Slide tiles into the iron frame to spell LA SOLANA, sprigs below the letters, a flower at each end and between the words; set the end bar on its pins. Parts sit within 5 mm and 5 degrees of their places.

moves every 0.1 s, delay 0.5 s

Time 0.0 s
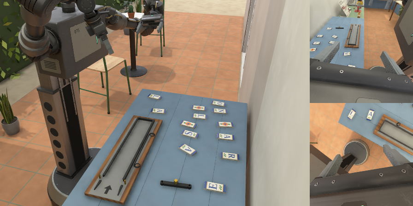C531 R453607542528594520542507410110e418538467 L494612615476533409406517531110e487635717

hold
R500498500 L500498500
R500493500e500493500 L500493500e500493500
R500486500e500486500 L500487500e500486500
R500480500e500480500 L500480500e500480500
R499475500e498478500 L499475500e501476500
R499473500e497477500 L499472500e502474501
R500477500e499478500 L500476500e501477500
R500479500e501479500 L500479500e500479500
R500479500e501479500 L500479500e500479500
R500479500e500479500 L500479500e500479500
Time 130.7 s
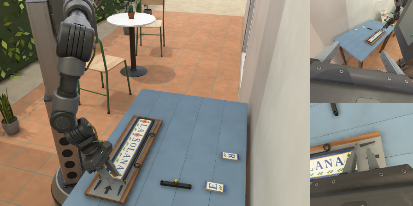C531 R472684424550586486473500404028e449564441 L466574673537533413407517466110e398597749

R555497503500497501500
R554500502500497501500
R549503502
R540506502500498500500
R527508501
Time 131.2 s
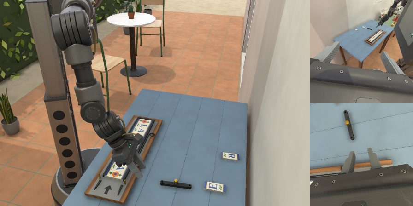C531 R497677425550586489478500402034e448557441 L466574673537533413407516466110e398597749

R516508501
R506505501
R501502500
hold
hold
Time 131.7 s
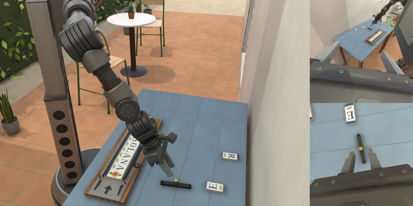C531 R522678427549587492483500402034e454565443 L466574673537533413407516466110e398597749

hold
R500509500
R499518500
R499525500
R500524499
R500519500
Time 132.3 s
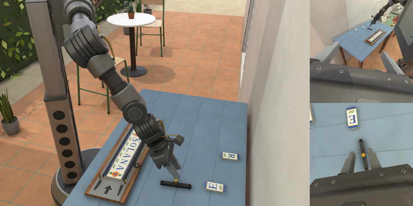C531 R526680427549587492483500401034e456569443 L466574673537533413407517466110e398597749

R500512500
hold
hold
hold
R500500500500500501473
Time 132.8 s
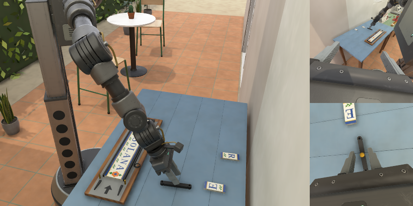C531 R526689427549587492483500401034e459576445 L466574673537533413407516466110e398597749

hold
R500500500500500500500
hold
hold
hold
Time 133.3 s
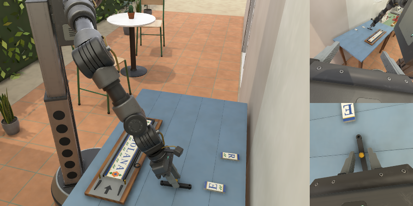C531 R526692427549587492483500401034e459579446 L466574673537533413407517466110e398597749

hold
hold
hold
hold
hold
